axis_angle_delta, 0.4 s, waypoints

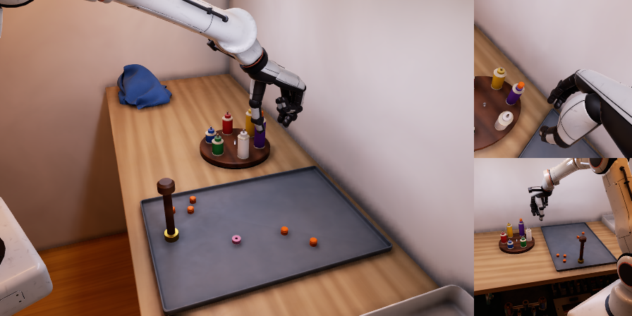R 794 -93 161, 3 0 -100, 99 -15 3, 55, tips 22 27 177, 33 105 178, 9 103 178, -14 57 94, -30 55 85. Base. Camera 112 -676 603, 58 62 -53, 73 -68 1

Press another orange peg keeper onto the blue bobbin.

position: -3.0 -3.5 -1.2; rotation: 0.21 0.98 0.00 0.6; gripper: 2.7; thumb: 0.0 1.5 0.0; index: 0.0 -1.4 0.0; middle: 0.0 -1.3 0.0; ring: 0.0 0.1 -0.1; little: 0.0 0.0 0.0
base: 0.0 0.0 0.0
